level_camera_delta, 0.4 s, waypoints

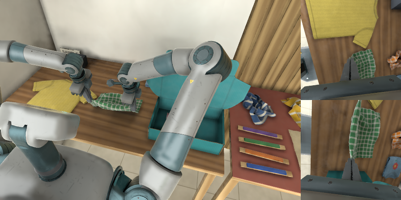R -59 740 687, 5 98 20, 24 -21 95, 2. L -291 740 742, 5 98 19, 23 -20 95, 2. Base. Camera 840, 2 70 71, 100 -3 0

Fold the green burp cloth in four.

R493530472494500501499 L494529471495500501499 B500500500
